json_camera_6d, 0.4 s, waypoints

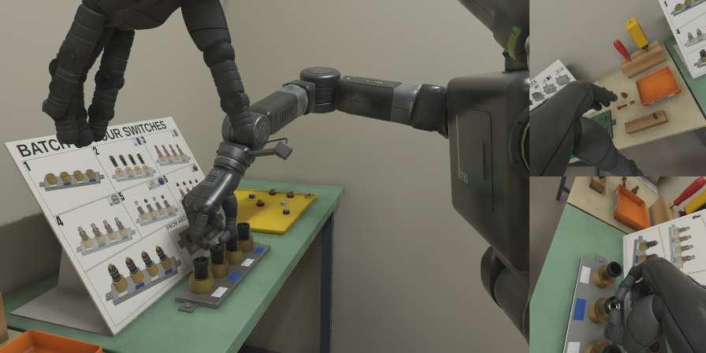R -87 124 744, 1 98 22, -64 18 -75, 6, tips 18 31 107, 19 58 108, 6 45 62, -10 43 56, -22 42 51. L -73 -37 314, 2 97 22, 99 1 -13, 96, tips 15 12 123, 21 -106 124, 4 -106 125, -13 -107 122, -28 -104 102. Base. Camera 343, -2 -98 -22
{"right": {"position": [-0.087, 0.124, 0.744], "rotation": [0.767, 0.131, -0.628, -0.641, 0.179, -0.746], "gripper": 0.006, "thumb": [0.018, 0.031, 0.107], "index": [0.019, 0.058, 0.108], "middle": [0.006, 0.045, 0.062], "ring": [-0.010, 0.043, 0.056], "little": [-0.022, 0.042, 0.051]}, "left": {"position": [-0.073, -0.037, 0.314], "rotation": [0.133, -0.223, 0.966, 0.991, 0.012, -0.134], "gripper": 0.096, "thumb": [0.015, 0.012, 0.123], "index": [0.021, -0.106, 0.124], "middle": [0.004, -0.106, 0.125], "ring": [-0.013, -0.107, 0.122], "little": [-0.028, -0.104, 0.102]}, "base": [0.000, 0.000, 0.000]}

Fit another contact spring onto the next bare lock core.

{"right": {"position": [-0.087, 0.124, 0.744], "rotation": [0.767, 0.131, -0.628, -0.641, 0.178, -0.746], "gripper": 0.006, "thumb": [0.018, 0.031, 0.106], "index": [0.018, 0.059, 0.108], "middle": [0.006, 0.045, 0.062], "ring": [-0.010, 0.042, 0.056], "little": [-0.022, 0.042, 0.051]}, "left": {"position": [-0.073, -0.037, 0.314], "rotation": [0.133, -0.222, 0.966, 0.991, 0.012, -0.134], "gripper": 0.096, "thumb": [0.015, 0.012, 0.123], "index": [0.021, -0.106, 0.124], "middle": [0.004, -0.106, 0.125], "ring": [-0.013, -0.107, 0.122], "little": [-0.028, -0.104, 0.102]}, "base": [0.000, 0.000, 0.000]}
